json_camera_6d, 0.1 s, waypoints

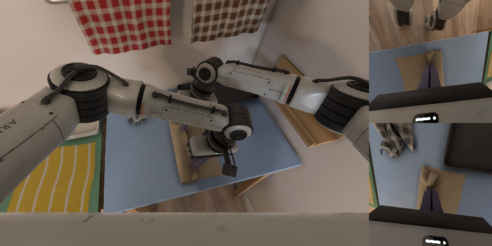R -2 15 638, -29 62 73, 93 0 37, 2. L 33 142 552, -31 55 77, -93 1 -37, 2. Base. Head 0 56. Camera 575, 0 -56 -83
{"right": {"position": [-0.002, 0.015, 0.638], "rotation": [-0.232, -0.783, 0.577, 0.930, -0.005, 0.367], "gripper": 0.002}, "left": {"position": [0.033, 0.142, 0.552], "rotation": [0.209, 0.833, -0.513, -0.929, 0.005, -0.370], "gripper": 0.002}, "base": [0.000, 0.000, 0.000], "head": [0.000, 0.976]}

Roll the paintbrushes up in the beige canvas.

{"right": {"position": [0.000, 0.015, 0.638], "rotation": [-0.233, -0.785, 0.574, 0.928, -0.004, 0.371], "gripper": 0.005}, "left": {"position": [0.036, 0.142, 0.553], "rotation": [0.209, 0.833, -0.512, -0.927, 0.002, -0.375], "gripper": 0.000}, "base": [0.000, 0.000, 0.000], "head": [-0.003, 0.973]}
